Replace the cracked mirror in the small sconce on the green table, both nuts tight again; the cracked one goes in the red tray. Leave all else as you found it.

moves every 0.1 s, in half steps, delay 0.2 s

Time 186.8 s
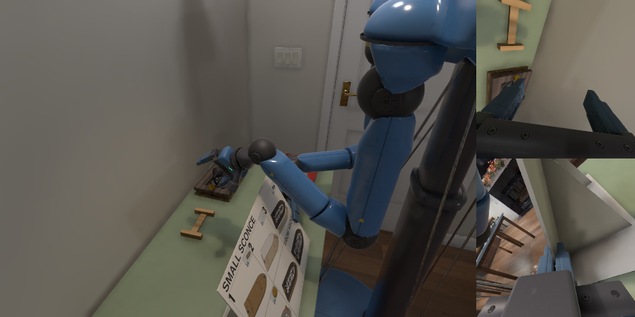C532 R538666419488532406418550527007e623639483 L472631441432557546436423501094e571639381

R518500552
R515500545
R513500537
R509500527
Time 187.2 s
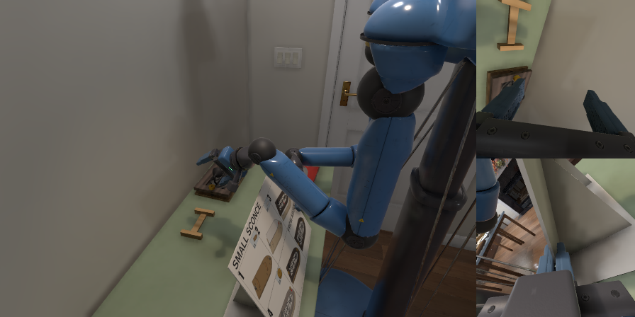C532 R542666432489532406418550527007e627638480 L472631441432557546436423501094e571639381

R506500517
R503500512
hold
hold
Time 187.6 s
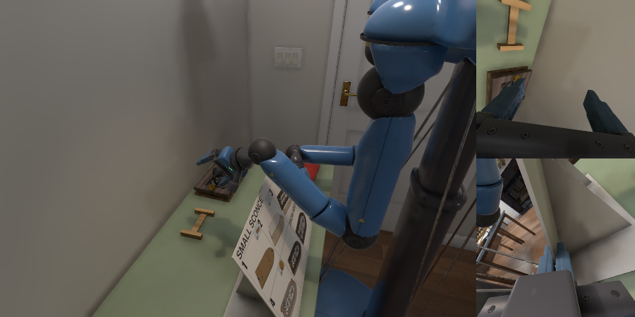C532 R544666437488532406418550527007e628638478 L472631441432557546436423501094e571639381

hold
R500500500501500502535
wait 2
R500500500500500500500
hold
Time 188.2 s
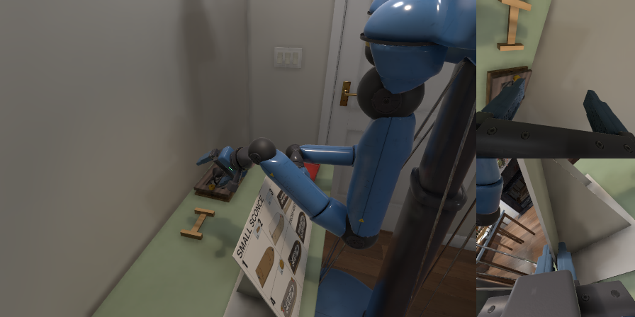C532 R544667438488532406418550527019e629638478 L472631441432557546436423501094e571639381

hold
R501498506
R505496516
R507494531
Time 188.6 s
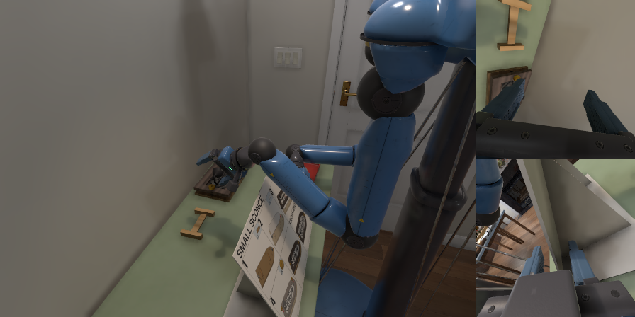C532 R544667438488532406418550527042e629638478 L472631441432557546436423501094e571639381

R511492545
R507490554505502501500
R497490558512508504500
R482490555524514509540
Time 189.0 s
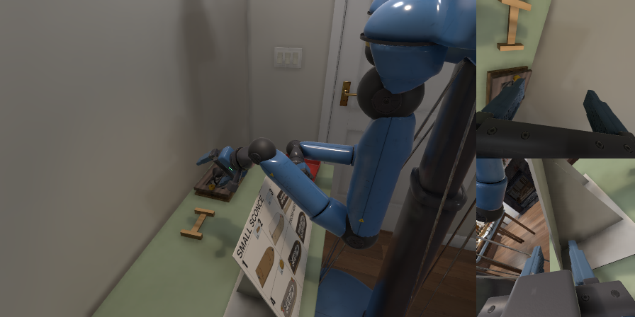C532 R545665446488533406418549528042e628638476 L472631441432557546436423501094e571639381

R464490552538522512540
R452488552546526514540
R446484558550528517540
R444480566553528515539
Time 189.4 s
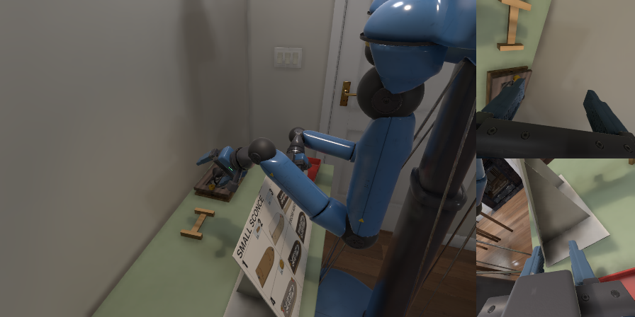C532 R540663458473551418419535548048e628637474 L472631441432557546436423501094e571639381

R444478573554528512500
R445478580554526512500
R452476583552522509500
R462478572544518507500
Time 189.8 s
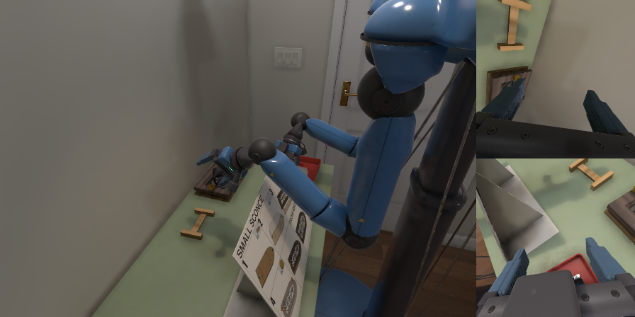C532 R528659473453573451430502571094e628638475 L472631441432557546436423501094e571639381

R473484551531514505500
R485492530517508501500
R494496513507504500500
hold
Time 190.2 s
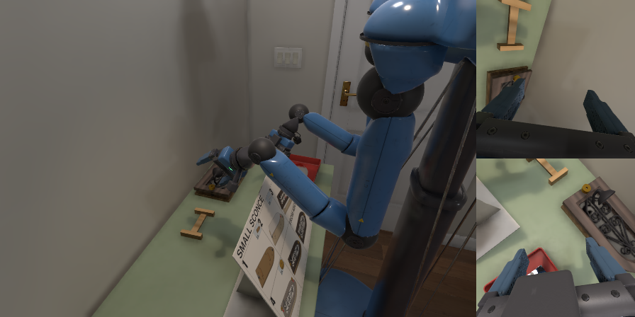C532 R520655487445581479439478576094e623638478 L472631441432557546436423501094e571639381

hold
hold
hold
hold
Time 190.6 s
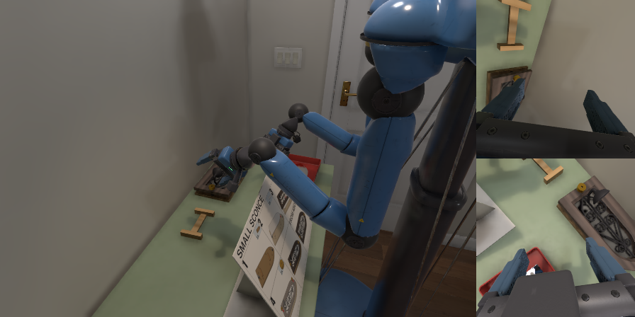C532 R520654488445581481440477577094e622639478 L472631441432557546436423501094e571639381

hold
hold
hold
hold
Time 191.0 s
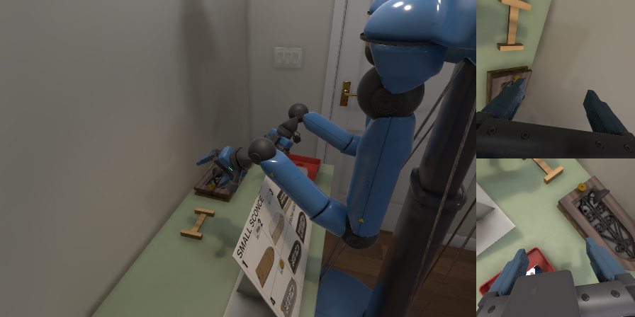C532 R520654488445581481440477577094e622639478 L472631441432557546436423501094e571639381

done
